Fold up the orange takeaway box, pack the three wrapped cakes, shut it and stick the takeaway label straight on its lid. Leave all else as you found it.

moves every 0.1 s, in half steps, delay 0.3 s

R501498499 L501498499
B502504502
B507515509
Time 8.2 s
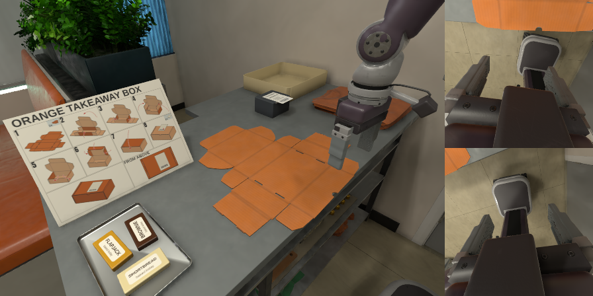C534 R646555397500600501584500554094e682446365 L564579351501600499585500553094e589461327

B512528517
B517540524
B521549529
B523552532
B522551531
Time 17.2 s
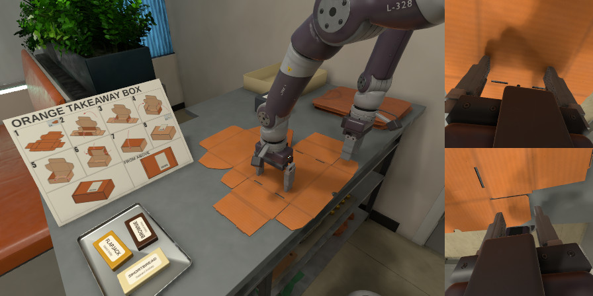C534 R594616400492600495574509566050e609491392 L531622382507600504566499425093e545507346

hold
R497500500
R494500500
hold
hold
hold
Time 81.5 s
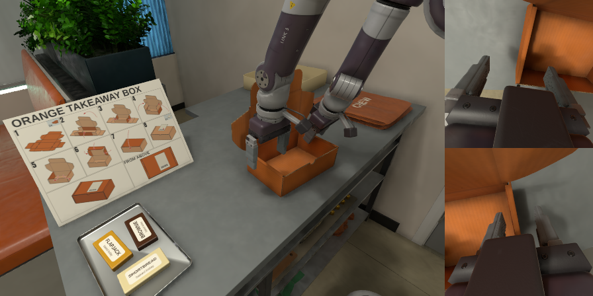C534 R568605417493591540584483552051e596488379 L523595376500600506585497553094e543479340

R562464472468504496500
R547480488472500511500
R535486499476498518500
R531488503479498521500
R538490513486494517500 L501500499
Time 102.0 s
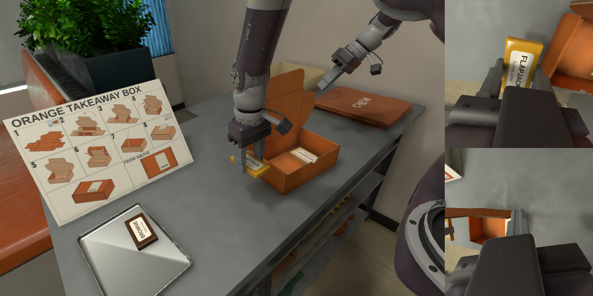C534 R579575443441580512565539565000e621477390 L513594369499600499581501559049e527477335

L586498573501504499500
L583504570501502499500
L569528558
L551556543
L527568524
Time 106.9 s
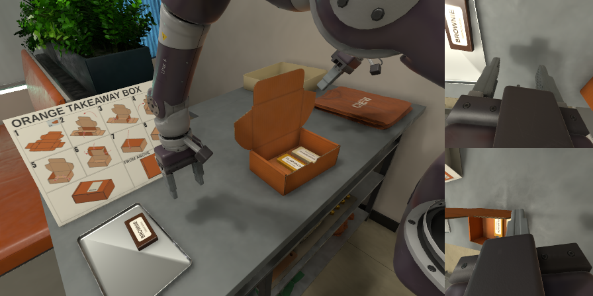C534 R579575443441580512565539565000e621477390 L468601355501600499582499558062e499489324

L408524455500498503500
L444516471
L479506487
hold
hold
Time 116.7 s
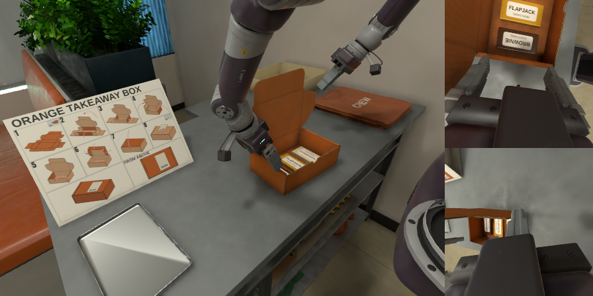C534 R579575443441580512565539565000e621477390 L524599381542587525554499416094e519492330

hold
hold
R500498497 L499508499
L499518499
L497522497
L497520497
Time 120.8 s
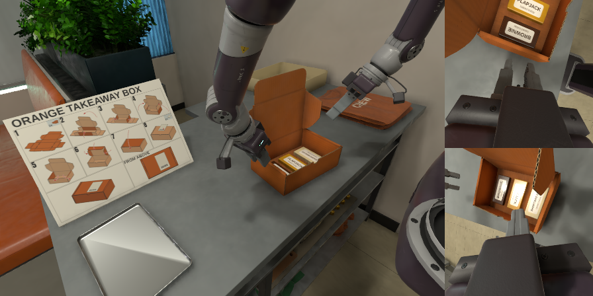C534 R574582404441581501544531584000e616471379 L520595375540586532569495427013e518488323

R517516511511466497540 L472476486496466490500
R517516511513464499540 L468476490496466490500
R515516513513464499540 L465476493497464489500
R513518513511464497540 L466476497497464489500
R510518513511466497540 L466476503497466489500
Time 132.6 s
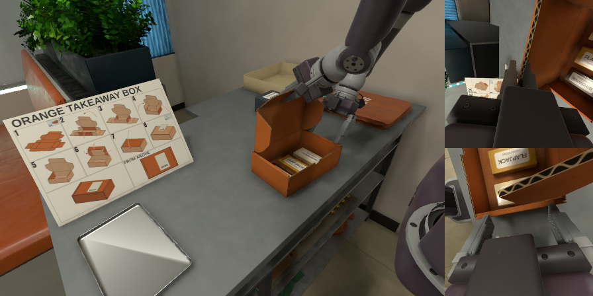C534 R576606414459587473446501584094e611497395 L540566410458562566533579448011e560472334

L470528544524502516500
L479526532520500511500
L483526528517500511500
R499516496504498499500 L483526525515500513535
L489520514510500507500
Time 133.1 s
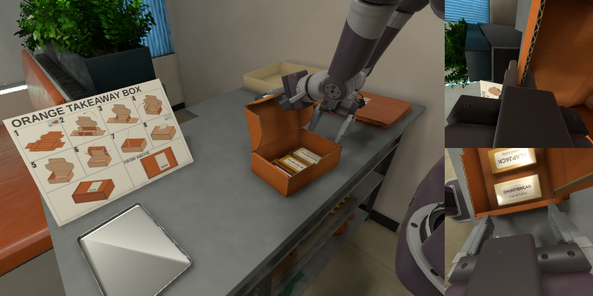C534 R576606414459587473447501585094e610497395 L533570423450539578521592468009e558486343

hold
hold
L501504493497502500540
L511496477486502491540
L523488461475500483521
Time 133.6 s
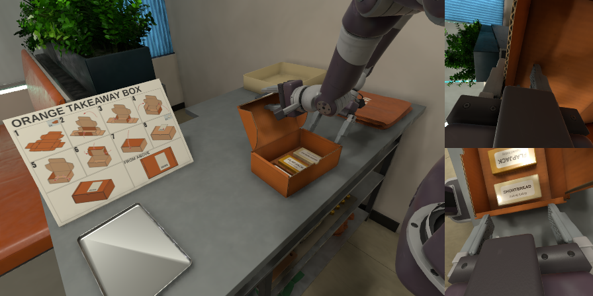C534 R576606414459587473446501584094e610497395 L530574427448528581515596477044e557498345

L531480452472500480500
L533478451469500480500
L531476449468500479500
L530476454470500481500
L520484469482500487500
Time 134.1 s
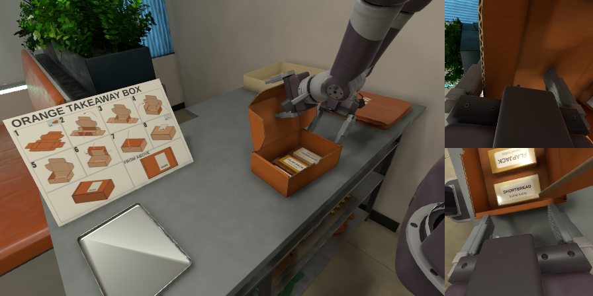C534 R576606414459587473446501584094e611497395 L535571418452547575525589461094e559487340

hold
hold
hold
hold
hold
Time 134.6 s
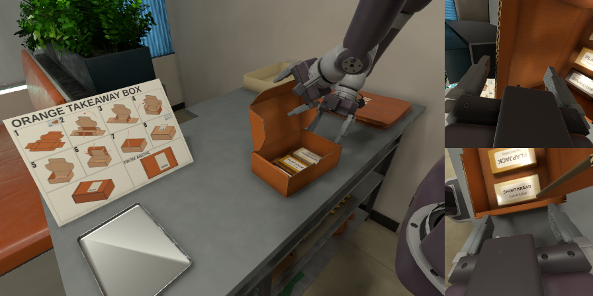C534 R576606414459587473446501584094e610497395 L540567411458563565534578447094e559474333

hold
L500500500
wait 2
L501498499
hold
L506500489499498499500
L516506468499496499500
L524512454496496499500
L529520452494498497500
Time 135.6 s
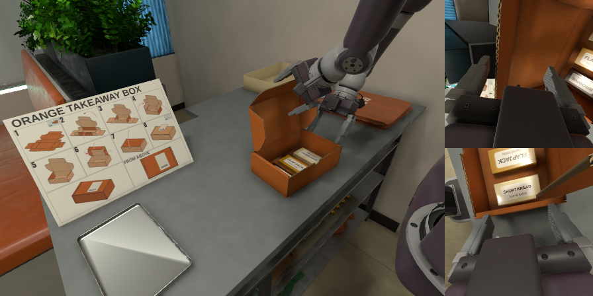C534 R576606414459587473446501584094e610497395 L541567411458563565534577447094e559474333

L530528454493500496500
L530536454492500494500
L529540455490500493500
L529542458487500490500
L529540458485500490500
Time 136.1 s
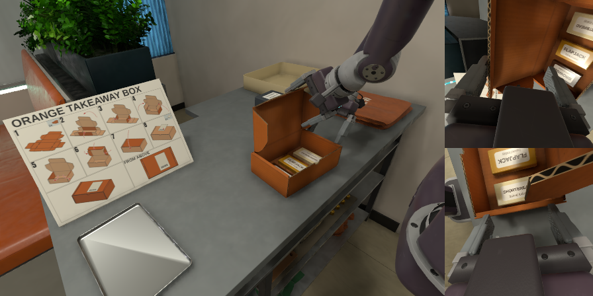C534 R576606414459587473446501584094e610497395 L548572399458567562537574444094e564473330

L531538452482502487500
L533536451480502486500
L531538452477500486500
L530540456477500486500
L527542462479502484500
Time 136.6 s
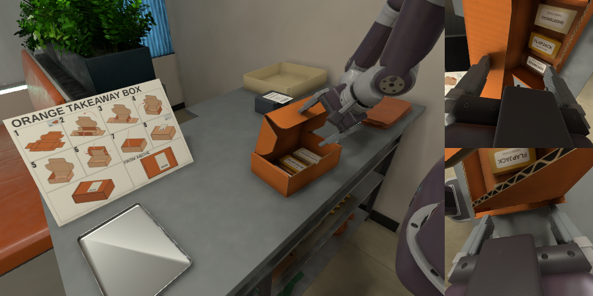C534 R576606414459587473446501584094e610497395 L556581387465577553543564436094e568474329

L523544469480502486500
L516544476482502487500
L511544483483502489500
L509542489485502490500
L507540493487500493500
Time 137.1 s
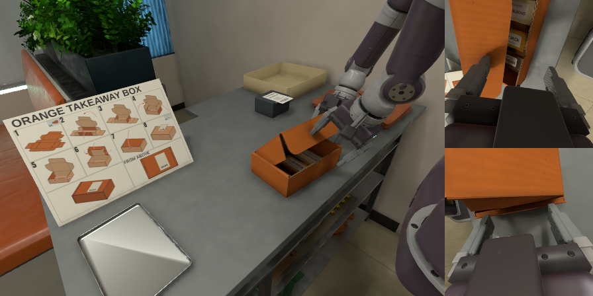C534 R576606414459587473446501584094e610497395 L563591376474588539550547427093e570475330

L504540496
L506542494499502499500
L507540490
L511532486
L514518480
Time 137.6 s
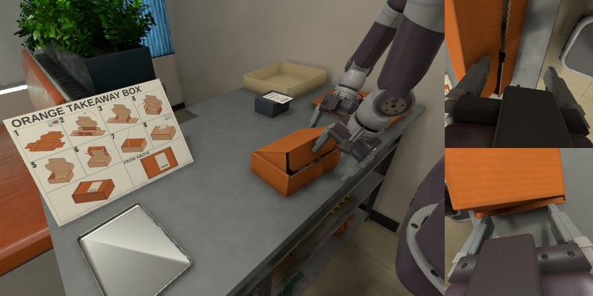C534 R576606414459587473446501584094e610497395 L565602373478593531552537423093e570481334

L514502477
L514488477
L509464486
L497430500
L481420521
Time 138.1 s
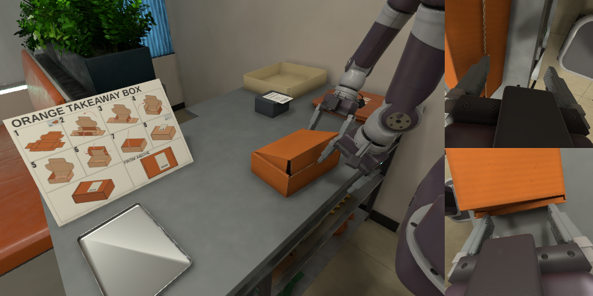C534 R576606414459587473446501584094e610497395 L568607368479593531551538423094e574486333

L469436542
L469462542
L483484523
hold
hold
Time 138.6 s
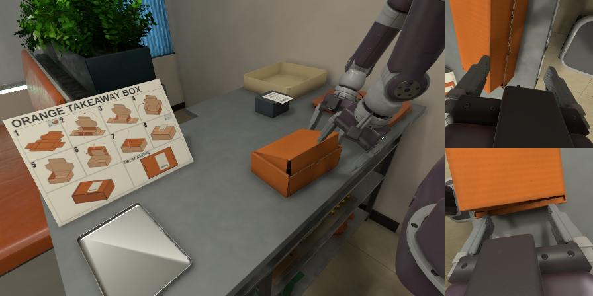C534 R576606414459587473446501584094e610497395 L565591373479593531551537423094e570473330

R507486513506500497500 L491522511
R514460531511502497500 L486548520
R508452559523502500500 L491562511499500501500
R501464575531502503462 L501560496e510552527
R492480581534502503500e503492500 L506554489e511546520
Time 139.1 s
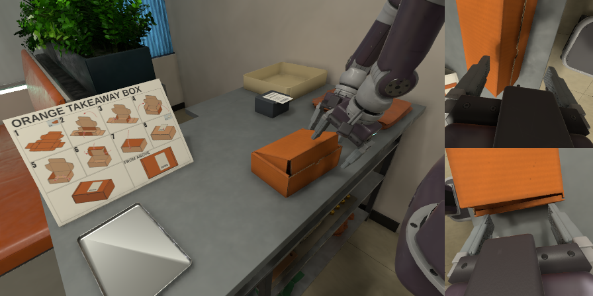C534 R577604416460588474447500584094e611496395 L563594376479593531551537423094e568474332

R488492585535504502500e497506503 L504546490e506526511
R485496588537504503500e496508504 L501534493e503532509
R484494589537504503500 L499524496
R485494588537504503500 L500512497
R485494588537504503500 L499504496
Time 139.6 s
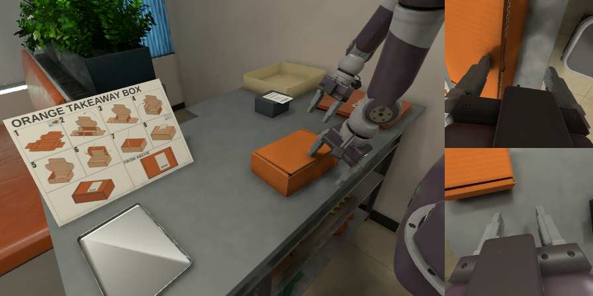C534 R576598437458591501449475582056e613491394 L563608376478593530551537423094e570487338

R485494588537504503500 L499494496
R487492589537504506500 L499480496
R488492582535504505500e501554496 L493460501490498496500
R490492575534506503500e500562492 L486446506480498494500e490470513
R487490569531504503500 L476448513479498493500
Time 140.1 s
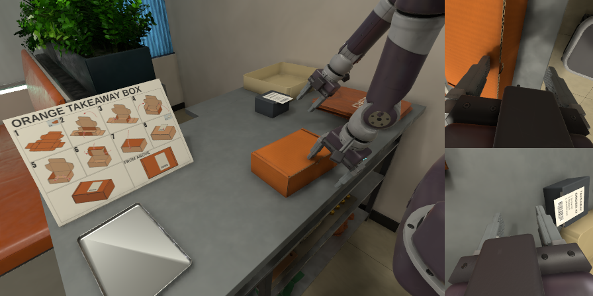C534 R572596461456584530452449571056e612497396 L563609376478593531551537423094e570489338

R488494565528504503500 L469458520480498491500
R488492562527504504500 L462466527479498493500
R493494538517502503500 L457466531475500491500
R498496513 L452464534475500489460
R500496500 L433476521486500486460
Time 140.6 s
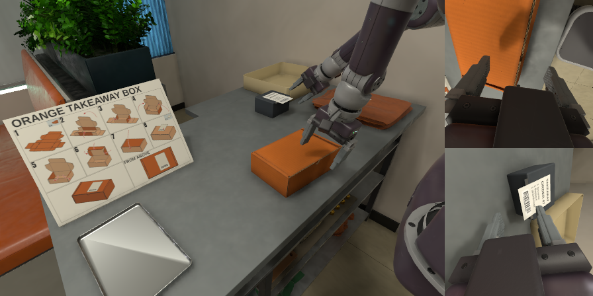C534 R570595481455572553455431556056e612512395 L557596380483597515554522419094e563478340

L409492505499500484460
R497496497503500500500 L395500496504500484460
L393502496507502484460
L394502498507502484500
L402502498506502486500
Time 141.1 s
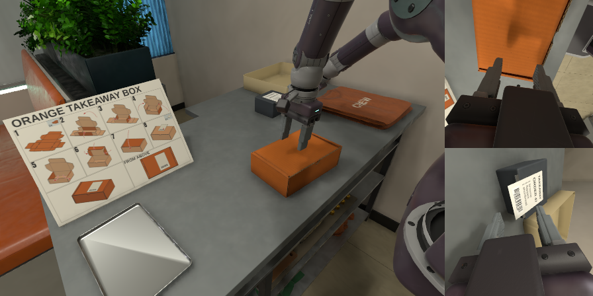C534 R569595485455569557456427553056e612518395 L540591386495600502556504417040e548479342

L436500498506500492500
L476500496503500497500
hold
hold
L501498499
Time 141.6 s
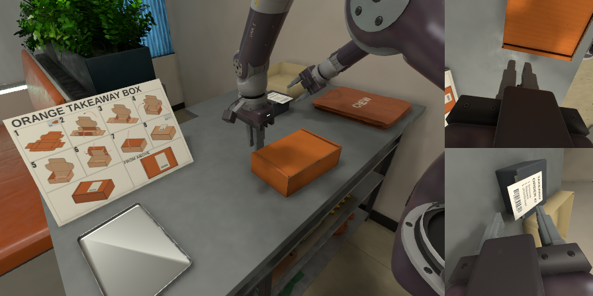C534 R569595485455568557456427553056e612519394 L517592386508599507556501417014e528481339

hold
hold
R500496494
R500496494
hold
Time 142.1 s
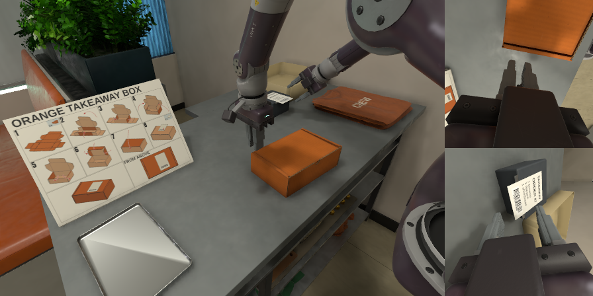C534 R569595485455568557456427553056e612519395 L517592386507600506556501417014e528481339

hold
R486516517507502507500
R473532535514502511500
R471536534
R477526525
R487512513
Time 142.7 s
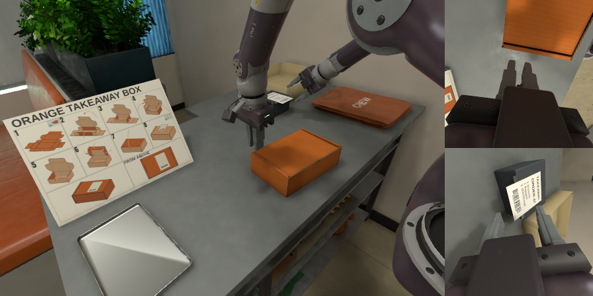C534 R568596486454567559458425551056e611522394 L517592386507600507556501417014e528481339

hold
hold
R499496496501500501492
hold
hold
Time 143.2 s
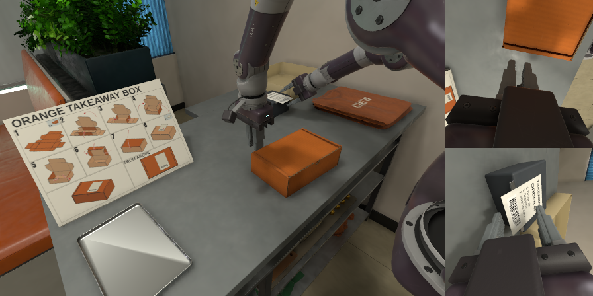C534 R563602493452563561460422548056e609535397 L517592386507600506556501417014e528481339

hold
R501496496500500500472
R501494496
R496484501504500501478
R497494497
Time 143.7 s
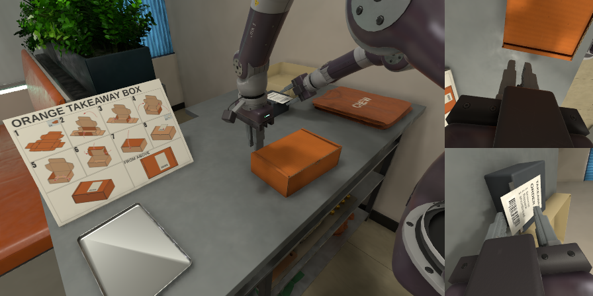C534 R563602493451562562461422548048e610536397 L517592386507600506556501417014e528481339

R501490496
hold
R503500494499500499500
hold
hold
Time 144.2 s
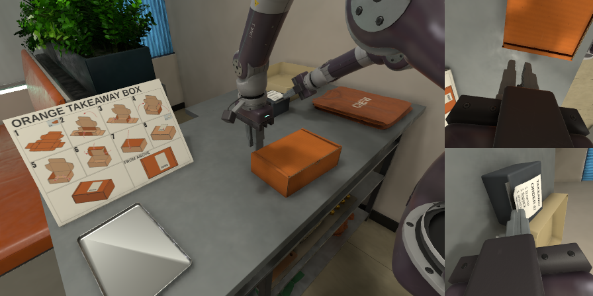C534 R563600493451561562461421547000e610535396 L517592386507600506556501417014e528481339

R504488490
R506476489
R506466492
R506462489499502499500
R514444480492506489500e494416497 Le497504503
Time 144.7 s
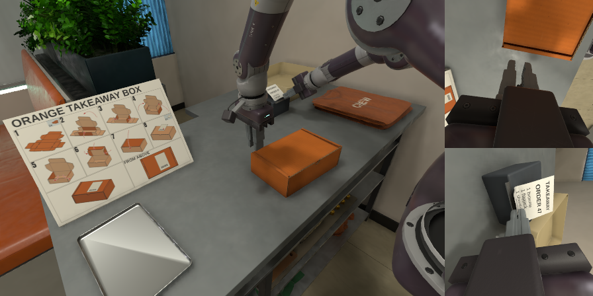C534 R563600492451562562461421548000e610534396 L517592386507600506556501417014e528481339

R520420472486512480500e486370500 Le497504503
R522416456483514474500e477346497 Le499502501
R519426436482514473500
R510454419482514473500
R503484412483514477500
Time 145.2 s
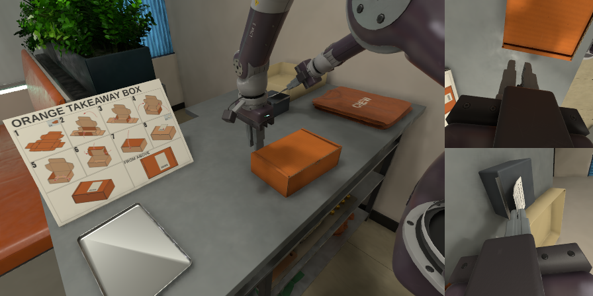C534 R566587489459568561458426553000e609515395 L517592386507600506556501417014e528481339

R498498407483514477500
R494500402483516474500
R492500401490512482500
R488500405500504497500
R484500404506498509500
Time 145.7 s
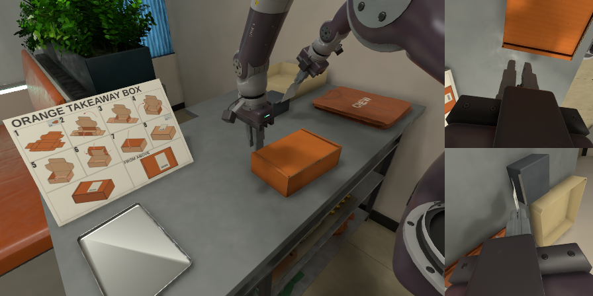C534 R567577469480582553452445568000e602486388 L517592386507600506556501417014e528481339

R482502402507496513500
R482502402507494513500
R481504401507494513500
R481504404506494514500
R479502405506494514500
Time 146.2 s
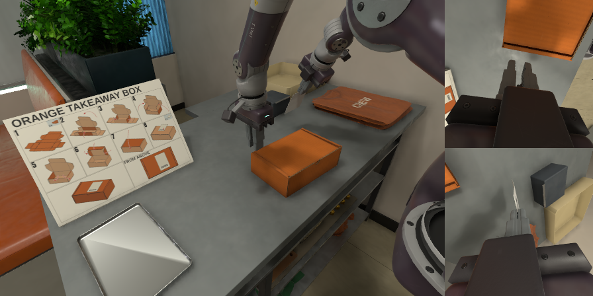C534 R563578444483583553453446570000e600480371 L517592386507600506556501417014e528481339

R482500414506496511500
R484500424507496510500
R484502426506494511500
R481502421504494513500
R479500416506494514500
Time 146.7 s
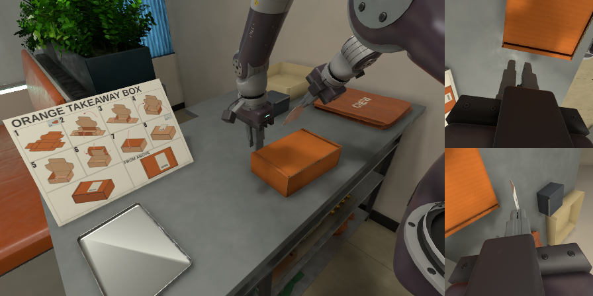C534 R558578419471577557456436564000e609486348 L517592386507600506556501417014e528481340

R485496439504496510500
hold
R499500496
hold
R500498497
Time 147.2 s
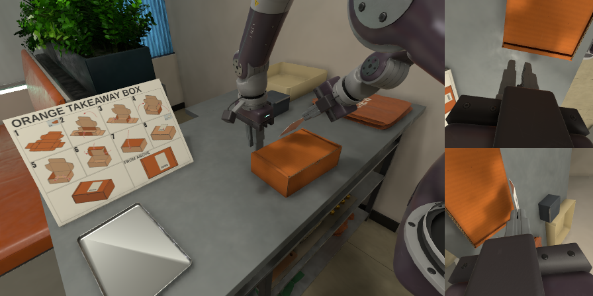C534 R554579400462571560460430559000e608481341 L517592386507600506556501417014e528481340

hold
R501502496499498501500
R504512490e496506504
R504520487499500501500e491508506
R503524492499500501500e489510508
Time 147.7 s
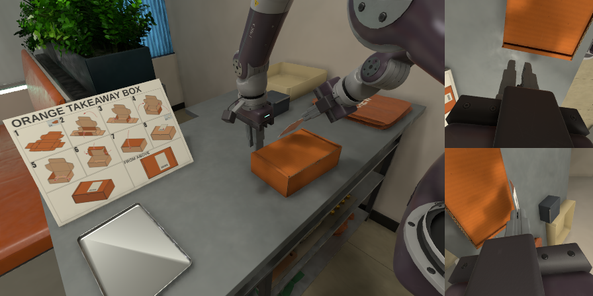C534 R554579399462571559460430559000e608481341 L517592386507600506556501417014e528481340

R501522493e487512510 L514500509
R507520487e489510506 L544504530499500504500
R513524482e487508507 L569508547497500506500e525514517
R514526480501498501500e484512507 L579508554497500506500e554534532
R513530482503498503500e480518508 L577508556496500507500
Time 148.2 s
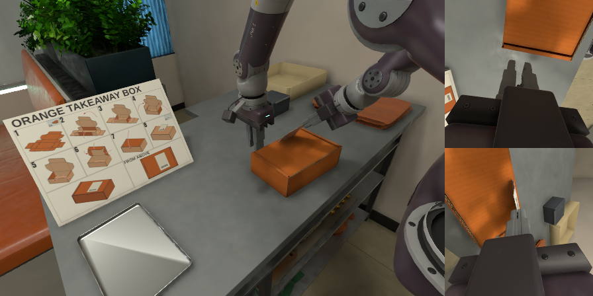C534 R554584398461572558461430560000e606483343 L518592387507600506556501417014e528482340

R511534483504500504500e477524508 L575510553496500504500
R509536483e472526511 L572518550496500504500
R507536484504500501500 L568534546497500506500
R504526490504500501500e479524510 L553540534
Re486512508 L527534516
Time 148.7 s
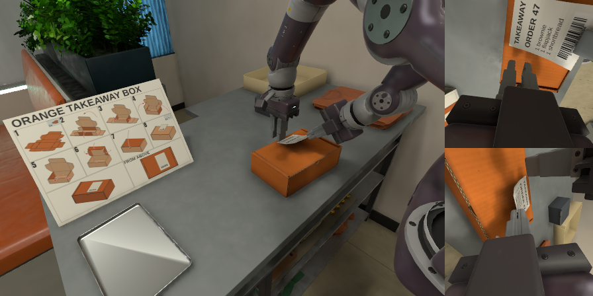C534 R557592393460570559462428558000e602487345 L537595401502600502556501417014e542491348

L506522503
R500498497 L499514499
R500498497500500500514 L497506497500500500500
R500496497 L500502497
R506490492500500500516e496490501 Le499504501
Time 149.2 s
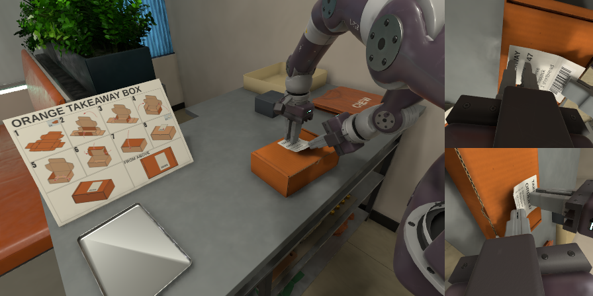C534 R558598392459568561462427557000e597491347 L548603408499600500556501417014e550504352

R516482476e493478496 Le499504501
R529470469499500499500e503464489 Le501504501
R540456478496502493500
R551456500493506484500
R562472529489510477500
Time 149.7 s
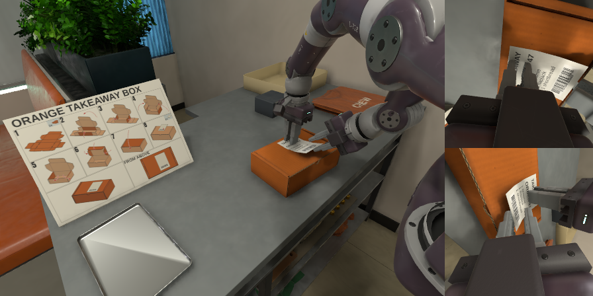C534 R560596389459568561462427557021e596489346 L548604408499600500556501417013e550504353

R568486551486512472500 L500496497
R570490560485512470500 L500480497
R572490559486512472500 L509474483
R572490556486512472500 L530486454
R572488556486512472500 L537504444
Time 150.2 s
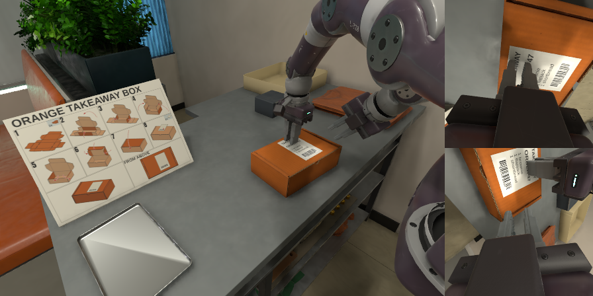C534 R574588392473578556455438565021e604476348 L548604408499600500556501417014e550504352

R570488557490510479500 L520514466
R556490548493506484500 L506518489
R531494526 L499514499
R508498506501502496500 L499500499
L499482496
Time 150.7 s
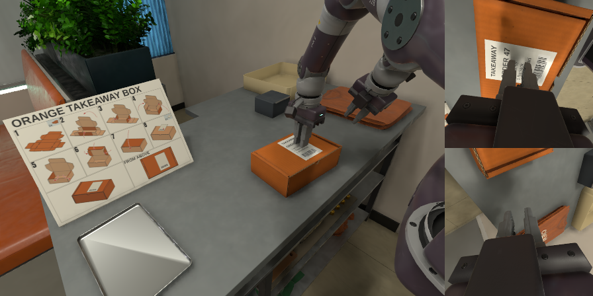C534 R592585408497588547450458576021e607469360 L553603400498600501555502417014e553496350

L510476482
L530486454
L536504445
L520514466
L506518489
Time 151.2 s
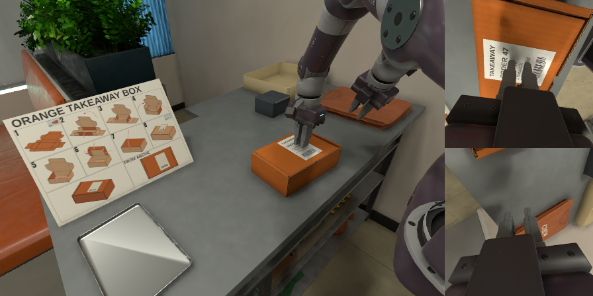C534 R596585411501589546449461577021e608468363 L554602399499600501556501417014e553494350

R499498499 L499514499
L499508499
hold
hold
hold
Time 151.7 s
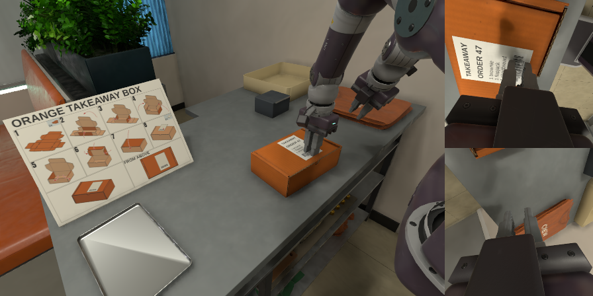C534 R596585411501589546449461577021e608468363 L559605392499600500555501417013e556492348

hold
hold
hold
R500498500
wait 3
R500492497500500500540 L499458496
R500484497500500500540 L493416493500500500540
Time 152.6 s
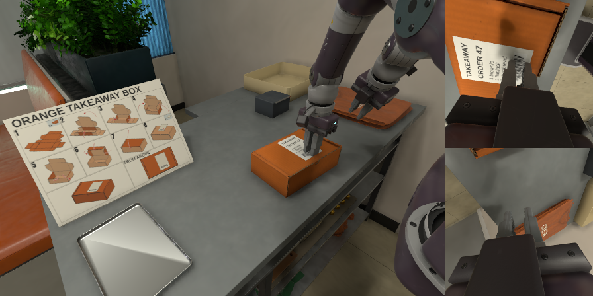C534 R596585411501589546449461577021e608468364 L559605392499600501555501417013e556492348

R500480497500500500540 L469406480500500500540
R500482494500500500533 L444426463500500500540
R497482497 L420450453500500500540
R500486497 L407470446499500501533
R499490499 L403480444
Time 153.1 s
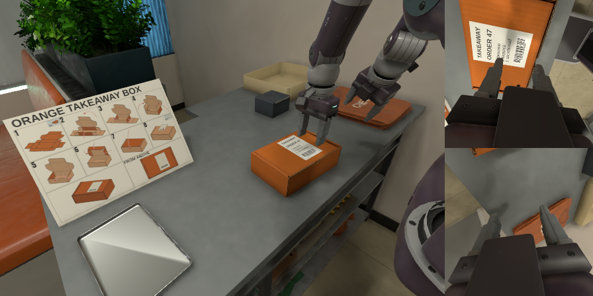C534 R596582411501589546449461577084e609466363 L555590390499600501556502417061e555482344

L404482443
R500498497 L403482441
L403480441
L403480441
L410482446
